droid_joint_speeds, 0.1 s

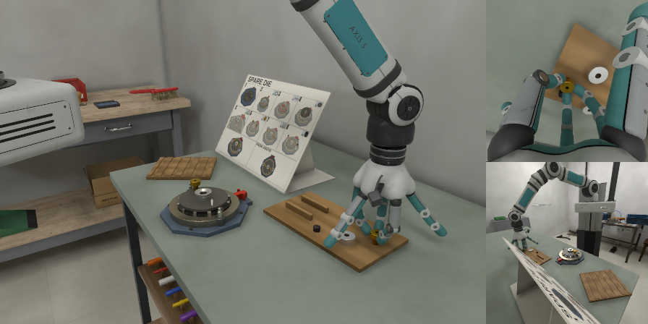R joints 42 66 73 0 41 -84, 533 -421 38, 0 0 -100, 74 67 0, 21, tips 0 -18 147, 110 -36 132, 11 15 147, -11 15 147, -108 -35 133. Torso joints 856. Base. Camera -108 -552 433, 76 53 -37, 56 -83 -3

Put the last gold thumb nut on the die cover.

[0.00, 0.00, 0.00, 0.00, 0.00, 0.00, 0.98, 0.000, 0.021, -0.018, -0.031, 0.011, 0.021, -0.019, -0.021, -0.017, 0.010, -0.020, -0.017, 0.030, 0.020, 0.030, 0.000, 0.000, 0.000, 0.00]
